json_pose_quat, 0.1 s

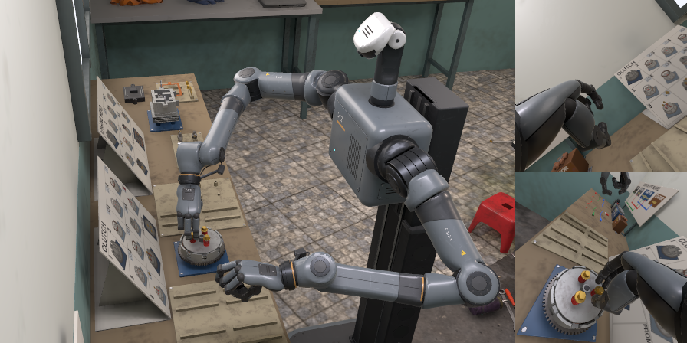R 549 -48 93, 1 5 -100, 28 96 5, 21, tips 17 28 123, 25 66 124, 6 66 124, -13 40 66. L 528 306 198, 64 -12 -75, -74 14 -66, 13, tips 17 -26 108, 26 -67 110, 6 -44 75, -13 -40 67. Base. Camera 731 1221 1154, -23 -80 -55, -97 25 4
{"right": {"position": [0.549, -0.048, 0.093], "rotation": [0.002, 0.139, 0.990, 0.026], "gripper": 0.021, "thumb": [0.017, 0.028, 0.123], "index": [0.025, 0.066, 0.124], "middle": [0.006, 0.066, 0.124], "ring": [-0.013, 0.040, 0.066]}, "left": {"position": [0.528, 0.306, 0.198], "rotation": [0.223, -0.599, 0.720, -0.270], "gripper": 0.013, "thumb": [0.017, -0.026, 0.108], "index": [0.026, -0.067, 0.110], "middle": [0.006, -0.044, 0.075], "ring": [-0.013, -0.040, 0.067]}, "base": [0.000, 0.000, 0.000]}

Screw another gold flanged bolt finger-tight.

{"right": {"position": [0.550, -0.048, 0.095], "rotation": [-0.003, -0.038, 0.999, 0.026], "gripper": 0.022, "thumb": [0.017, 0.029, 0.123], "index": [0.025, 0.066, 0.125], "middle": [0.006, 0.067, 0.125]}, "left": {"position": [0.529, 0.306, 0.198], "index": [0.026, -0.067, 0.109], "ring": [-0.013, -0.040, 0.066]}}
